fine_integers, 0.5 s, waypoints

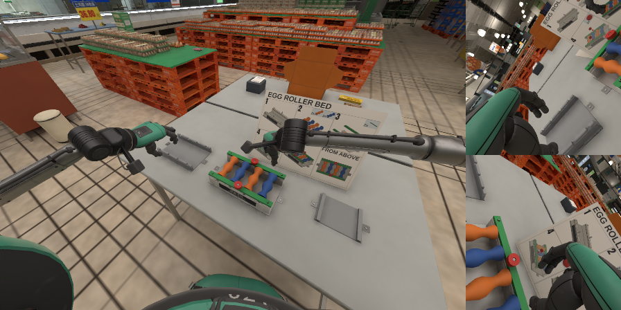R 507 -69 140, 11 -13 -98, 97 24 7, 45, tips 14 17 124, 24 77 125, 6 76 125, -10 41 62, -21 40 56. L 476 298 173, 41 7 -91, -80 51 -32, 49, tips 15 -15 124, 24 -78 125, 6 -79 125, -10 -41 66, -21 -39 60. Base. Camera 112 11 541, 69 10 -72, 13 -99 -1
50705,-6908,13991,18317,23389,-569,4502,1415,1677,12418,2370,7743,12544,625,7617,12478,-990,4109,6164,-2138,3975,5597,47599,29840,17299,-13691,23633,-2012,4866,1460,-1467,12424,2395,-7797,12543,618,-7869,12496,-1007,-4060,6633,-2111,-3935,5954,0,0,0

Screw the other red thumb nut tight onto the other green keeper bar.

44715,-16398,16229,8823,26483,478,4534,1456,1645,12429,2391,7709,12543,616,7735,12535,-991,4022,6548,-2086,3951,5860,47549,29858,17326,-13705,23623,-2055,4886,1471,-1460,12425,2390,-7734,12542,615,-7875,12493,-1011,-4061,6649,-2144,-3935,5883,-1,6,6
